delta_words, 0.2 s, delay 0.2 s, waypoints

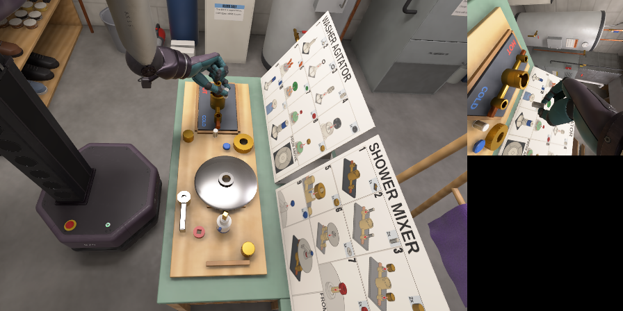R 23 530 550, 76 61 -22, 29 -1 96, 1, tips 16 36 124, 16 60 125, 6 45 63, -10 42 56, -22 42 51. Base. Camera 668, 7 84 53, 100 -9 0

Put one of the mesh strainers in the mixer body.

R left 21 down 32 away 108 ccw 8 close 1t500511496i502490496m500500500r500499501l500500500 B500500500
